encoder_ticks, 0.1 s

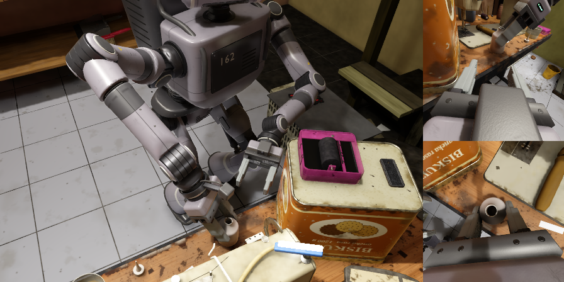R joints -28 134 2 97 -31 29 -32, 518 -396 825, 48 23 -84, 43 -90 0, 47. L joints 59 -5 -76 80 -163 22 -140, 468 -254 814, 43 -89 -15, -90 -44 0, 63. Torso joints 184. Camera 816 -703 1530, -53 47 -71, 67 75 -1
1733,3571,2076,3156,1697,2382,1689,47,2716,1996,1178,2961,191,2304,450,63,184

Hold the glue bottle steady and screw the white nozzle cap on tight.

1746,3607,2070,3204,1699,2345,1728,44,2726,1969,1172,2910,198,2279,447,63,184
